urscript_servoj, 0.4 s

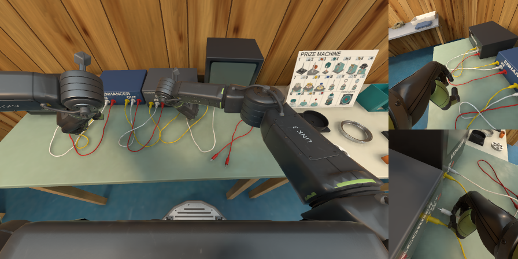R joints 81 -5 -95 64 -119 99 -11, 551 39 835, 34 24 -91, -1 -97 -26, 0, tips 17 37 107, 19 52 108, 6 45 64, -10 43 57, -22 42 52. L joints 127 58 -125 135 -104 110 -2, 383 341 980, 40 8 -91, 19 -98 0, 7, tips 18 -31 107, 18 -63 108, 6 -43 74, -10 -40 66, -22 -39 60. Torso joints 366. Base. Head 0 54. Camera 96 2 1325, 59 0 -81, 0 -100 0
servoj([1.4223, -0.0840, -1.6537, 1.1179, -2.0713, 1.7275, -0.1978]) # right
rq_move(255) # right
set_thumb([0.017, 0.037, 0.107]) # right
set_index([0.019, 0.052, 0.108]) # right
set_middle([0.006, 0.045, 0.064]) # right
set_ring([-0.010, 0.043, 0.057]) # right
set_little([-0.022, 0.042, 0.052]) # right
servoj([2.2132, 1.0056, -2.1806, 2.3535, -1.8231, 1.9147, -0.0374]) # left
rq_move(236) # left
set_thumb([0.018, -0.031, 0.107]) # left
set_index([0.018, -0.063, 0.108]) # left
set_middle([0.006, -0.043, 0.074]) # left
set_ring([-0.010, -0.040, 0.066]) # left
set_little([-0.022, -0.039, 0.060]) # left
set_torso([0.366])
set_base([0.000, 0.000, 0.0000])
set_head([0.0006, 0.9408])

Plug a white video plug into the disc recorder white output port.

servoj([1.4250, -0.1029, -1.6458, 1.0423, -2.0477, 1.7190, -0.2670]) # right
rq_move(254) # right
set_thumb([0.018, 0.043, 0.104]) # right
set_index([0.020, 0.047, 0.105]) # right
set_ring([-0.010, 0.043, 0.056]) # right
rq_move(237) # left
set_index([0.017, -0.063, 0.108]) # left
set_base([0.000, 0.000, -0.0001])
set_head([-0.0013, 0.9406])
